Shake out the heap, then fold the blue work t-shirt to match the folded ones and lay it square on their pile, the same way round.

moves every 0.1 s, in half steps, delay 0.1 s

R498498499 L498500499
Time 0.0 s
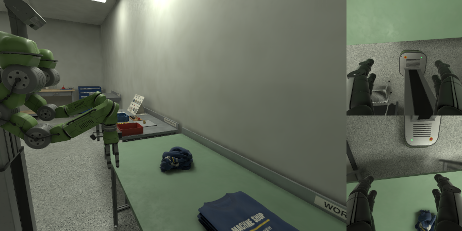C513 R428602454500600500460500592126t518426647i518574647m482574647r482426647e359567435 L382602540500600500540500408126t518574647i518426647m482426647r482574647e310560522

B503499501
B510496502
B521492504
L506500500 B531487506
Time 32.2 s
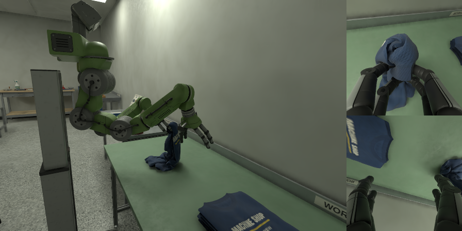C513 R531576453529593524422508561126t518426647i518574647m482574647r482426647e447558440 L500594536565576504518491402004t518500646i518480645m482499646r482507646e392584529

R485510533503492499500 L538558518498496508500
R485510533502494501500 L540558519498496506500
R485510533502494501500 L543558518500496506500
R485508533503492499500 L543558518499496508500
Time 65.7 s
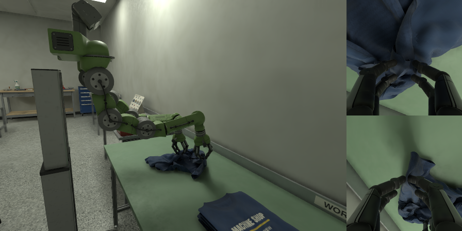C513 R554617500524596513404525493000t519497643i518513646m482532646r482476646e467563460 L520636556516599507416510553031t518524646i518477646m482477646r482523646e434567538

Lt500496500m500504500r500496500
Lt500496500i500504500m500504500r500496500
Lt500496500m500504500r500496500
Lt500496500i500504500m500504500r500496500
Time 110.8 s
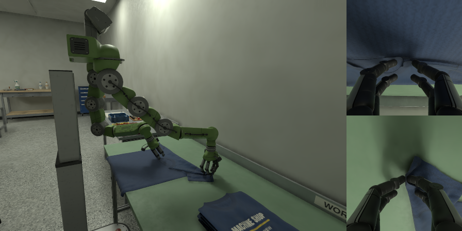C513 R564645502505600503412506452000t518497643i518513645m482531646r482476646e489564477 L482643552542588523452500588030t519523647i518477647m482478646r482523646e379591546

L497500501
hold
hold
Lt500497500i500504500m500502500r500498500
Lt500495500i500505500m500504500r500496500
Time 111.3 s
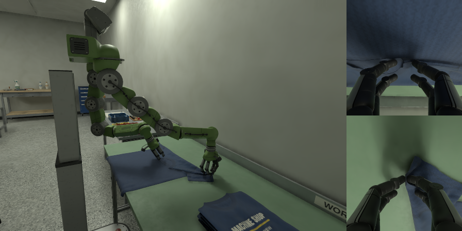C513 R564645502505600503412506452000t518497643i518513645m482531646r482476646e489564477 L482643552542588523452500588029t519522647i518478647m482478646r482523646e379591546

Lt500495500i500505500
Lt500495500i500505500m500504500r500496500
Lt500495500i500505500m500504500r500496500
Lt500495500i500505500m500504500r500496500
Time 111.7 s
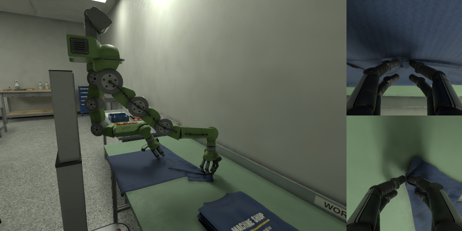C513 R564645502505600503412506452000t518497643i518513645m482531646r482476646e489564477 L482643552542588523452500588016t519516647i518484647m482483646r482518646e379591546

Lt500495500i500505500m500504500r500496500
Lt500495500i500506500m500504500r500496500
Lt500495500i500506500m500504500r500496500
Lt500495500i500506499m500504500r500496500
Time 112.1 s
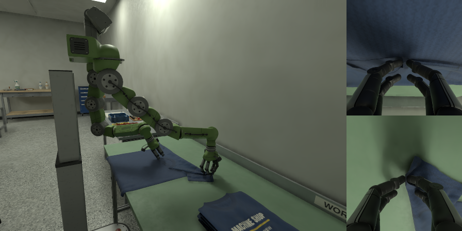C513 R564645502505600503412506452000t518497643i518513645m482531646r482476646e489564477 L482643552542588523452500588004t519510647i518490647m482487646r482513646e379591546

Lt500495500i500506500m500504501r500496501
Lt500494499i500506499m500504500r500496500
Lt500494499i500507499m500505500r500495500
Lt500497499i500504499m500506500r500495500
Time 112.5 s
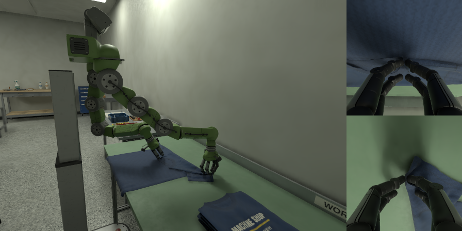C513 R564645502505600503412506452000t518497643i518513645m482531646r482476646e489564477 L482643552542588523452500588000t519507648i518492648m482492647r482508647e379591546

Lm500505500r500495500
Lm500506499r500494499
Lm500506499r500493499
Lt500488495i500517492m500514493r500486493
Lt500475486i500535478m500532479r500468479
Lt500464475i500548461m500545461r500455462
Lt500463473i500550457m500547458r500454459
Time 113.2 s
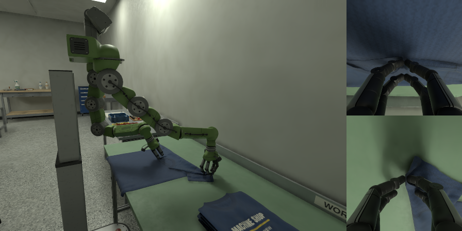C513 R564645502505600503412506452000t518497643i518513645m482531646r482476646e489564477 L482643552542588523452500588000t518507648i518492648m482495647r482505647e379591546

Lm500546459
Lr500455460
Li500546459
hold
Li500547459
hold
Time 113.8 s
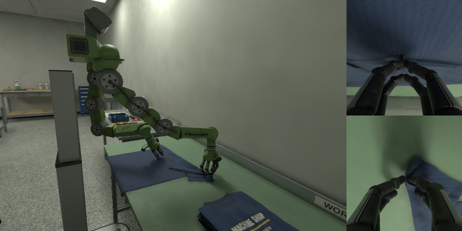C513 R564645502505600503412506452000t518497643i518513645m482531646r482476646e489564477 L482643552542588523452500588000t518503646i518495647m482496647r482505647e379591546

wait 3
L503484503499500502500
L508470507499500504500
L512464508499500504500
L510464509497500503500
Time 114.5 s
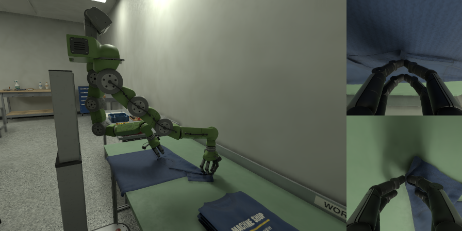C513 R564645502505600503412506452000t518497643i518513645m482531646r482476646e489564477 L483638553540589522452500588000t518503646i518495647m482496647r482505647e382591545

L510464509496500505500
L512464508498500506500
L510464507499500504500t500477486i500535476m500534476r500466477
L508466509499500504500
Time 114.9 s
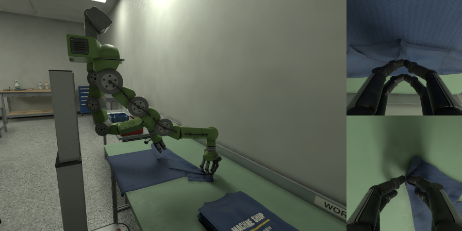C513 R564645502505600503412506452000t518497643i518513645m482531646r482476646e489564477 L486630555537591520452500588000t518504646i518495647m482496647r482505647e387590545

L505478506t500479487i500532478m500531478r500469479
Lt500483490i500526484m500525484r500475484
Lt500488492i500521488m500520488r500481488
Lt500491494i500516491m500515491r500485491
Lt500495496i500510494m500509494r500491494
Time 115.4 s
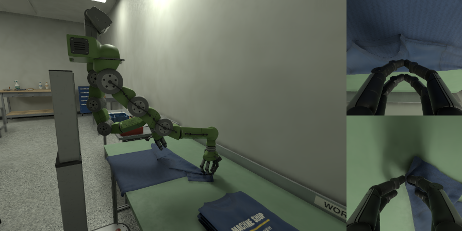C513 R564645502505600503412506452000t518497643i518513645m482531646r482476646e489564477 L487628556536591520452500588000t518506646i518495647m482495646r482506646e389589545

Lt500499499i500503498m500502498r500497498
L498502499497500503500t500502499i500499499m500499499r500501499
L497504497496500507500t500513501i500487501m500487501r500513501
L495504494494500511500t500526501i500474501m500474501r500526501
L495506494494500511500t500526501i500472501m500473501r500527501
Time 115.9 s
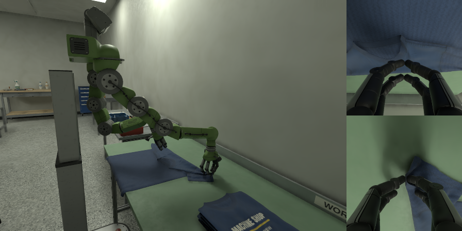C513 R564645502505600503412506452000t518497643i518513645m482531646r482476646e489564477 L486629555532593518452500588011t518515646i518488647m482487646r482513646e392589545

L495508494493500510500i500481500
L495508496493500510500t500505499i500492499m500492499r500508499
L497508497494500513500r500502500
L497510497494500513500t500499500m500501500
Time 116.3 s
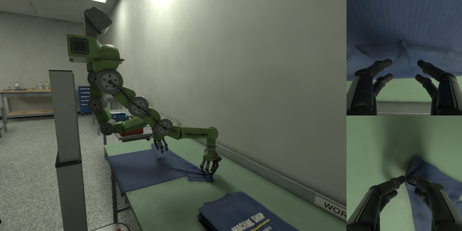C513 R564645502505600503412506452000t518497643i518513645m482531646r482476646e489564477 L486631554524596513452500588054t518535646i518465647m482465647r482535646e396588545

L497510497494500511500i500501500m500501500r500499500
L497510497493500510500
L498512499493500510500t500499500
L498514499494500511500r500499500
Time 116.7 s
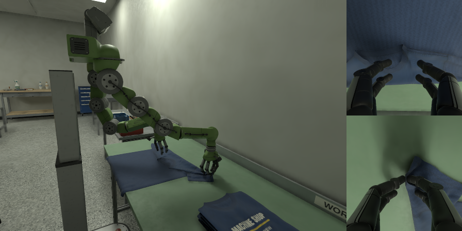C513 R564645502505600503412506452000t518497643i518513645m482531646r482476646e489564477 L485633553516598508452501588053t518535646i518466647m482466646r482534647e400587546

L498514499498500508500t500499500i500501500m500501500
L497518501498500506500r500499500
L497518501497500503500
L498518499497500503500
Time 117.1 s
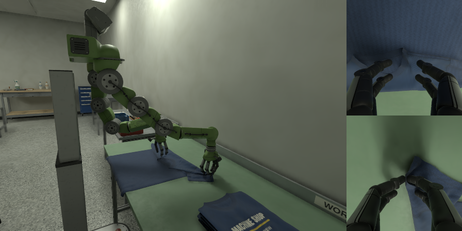C513 R564645502505600503412506452000t518497643i518513645m482531646r482476646e489564477 L485637553510599506452500588051t518534646i518466647m482466647r482534647e403587546

L496518501
L497518501499500502500
L500518500
L498518499497500503500
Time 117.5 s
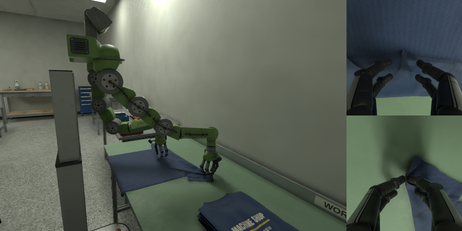C513 R564645502505600503412506452000t518497643i518513645m482531646r482476646e489564477 L485642553508600505452500588051t518533646i518467647m482466647r482534647e403587546

L497518501
L497518501499500502500
L498514499499500502500
hold
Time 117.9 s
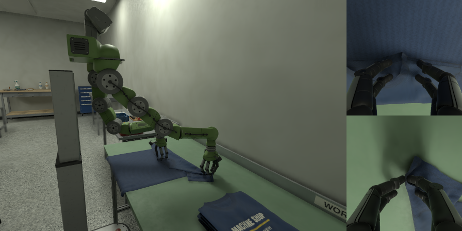C513 R564645502505600503412506452000t518497643i518513645m482531646r482476646e489564477 L485646553506600503452500588051t518533646i518467647m482466647r482534647e404587547

hold
hold
L497502501
L497504501
hold
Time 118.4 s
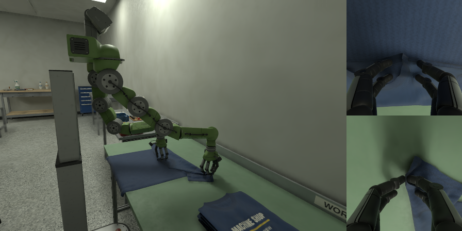C513 R564645502505600503412506452000t518497643i518513645m482531646r482476646e489564477 L485647553506600503452500588051t518533646i518467647m482466647r482534647e404587547

hold
hold
Lt500495500i500505500m500505500r500495500
hold
Lt500495500i500505500m500505500r500495500
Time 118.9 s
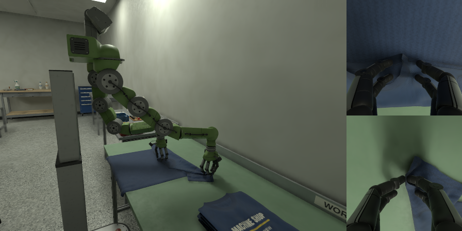C513 R564645502505600503412506452000t518497643i518513645m482531646r482476646e489564477 L485647553506600503452500588044t518530646i518470647m482470647r482530647e404587547

Lt500495500i500506500m500505500r500495500
Lt500495500m500505500r500495500
Lt500495500i500506500m500505500r500495500
Lt500495500i500506500m500505500r500495500
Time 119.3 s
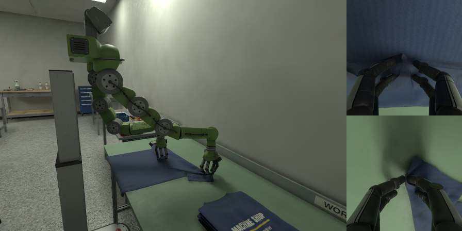C513 R564645502505600503412506452000t518497643i518513645m482531646r482476646e489564477 L485647553506600503452500588032t518524646i518475647m482475647r482525647e404587547

Lt500495500i500506500m500505500r500495500
Lt500495500i500506500m500505500r500495500
Lt500495500i500506500m500505500r500495500
Lt500495500i500506500m500505500r500495500
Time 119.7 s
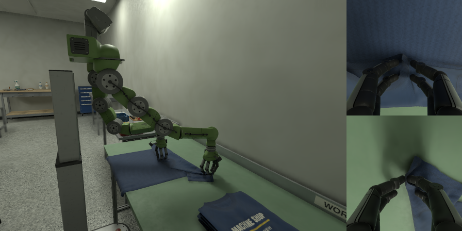C513 R564645502505600503412506452000t518497643i518513645m482531646r482476646e489564477 L485647553506600503452500588019t518518646i518482647m482481647r482519647e404587547

Lt500495500i500506500m500505500r500495500
Lt500495500i500506500m500505500r500495500
Lt500495500i500506500m500505500r500494500
Lt500495500i500507499m500505500r500494500
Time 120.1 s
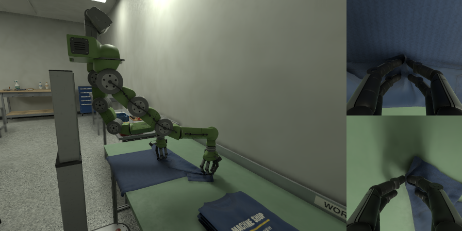C513 R564645502505600503412506452000t518497643i518513645m482531646r482476646e489564477 L485647553506600503452500588007t518512647i518488647m482487647r482514647e404587547

Lt500495500i500507499m500505500r500494500
L498500499t500495500i500507499m500505500r500494499
Lt500494500i500506500m500505500r500493500
Lt500494499i500508499m500506500r500494499
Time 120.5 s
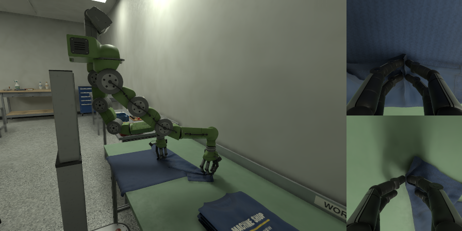C513 R564645502505600503412506452000t518497643i518513645m482531646r482476646e489564477 L485647553506600503452500588001t518508648i518492648m482492647r482509647e404587547

Lt500498498i500504498m500506499r500493499
Lm500508499r500492499
Lt500489496i500516493m500513494r500486494
Lt500476488i500534480m500531480r500468480
Lt500465477i500547462m500545462r500455462
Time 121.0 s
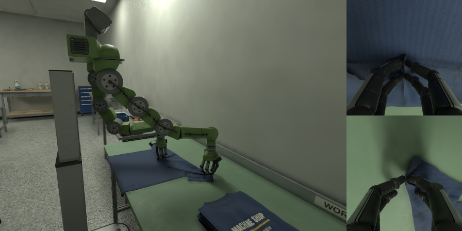C513 R564645502505600503412506452000t518497643i518513645m482531646r482476646e489564477 L485647553506600503452500588000t518507647i518492648m482493648r482507648e404587547

Lt500463473i500551456m500548457r500452457
Lm500548458
hold
Lr500452458
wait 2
L503486505
L508470507
L510464507
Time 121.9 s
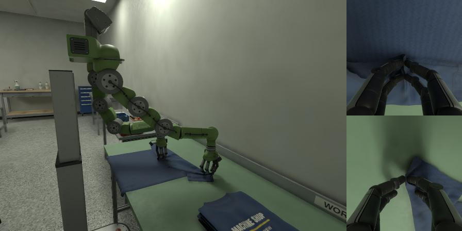C513 R564645502505600503412506452000t518497643i518513645m482531646r482476646e489564477 L486644554506600503452500588000t518507647i518492648m482493648r482507648e406587547

L510464509
L510464509
L510464509
L510464509
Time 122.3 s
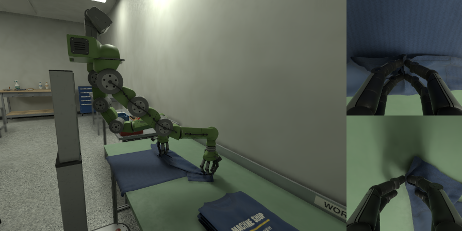C513 R564645502505600503412506452000t518497643i518513645m482531646r482476646e489564477 L489636556506600503452500588000t518507647i518492648m482493648r482507648e409585547

L510466507
L505478504
L499492502
hold
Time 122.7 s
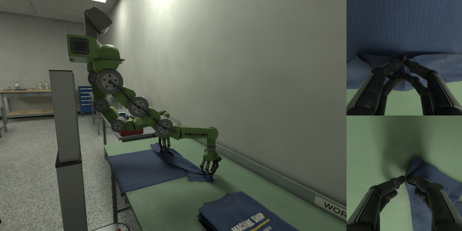C513 R564645502505600503412506452000t518497643i518513645m482531646r482476646e489564477 L490632557506600503452500588000t518507647i518492648m482493648r482507648e411584548

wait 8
Lm500518488r500482488
Lm500492499r500509499
Lm500491499
Lm500490499r500510499
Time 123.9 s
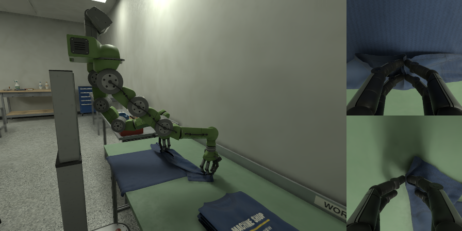C513 R564645502505600503412506452000t518497643i518513645m482531646r482476646e489564477 L490632557506600503452500588000t518507647i518492648m482489646r482512646e411584548

Lm500488500r500512500
Lm500487500r500513500
Lm500488501r500511501
hold
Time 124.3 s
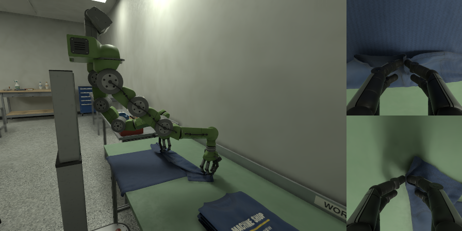C513 R564645502505600503412506452000t518497643i518513645m482531646r482476646e489564477 L490632557506600503452500588000t518507647i518492648m482475646r482526646e411584548

hold
hold
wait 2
L508482509501500498500
L517466518501500496500
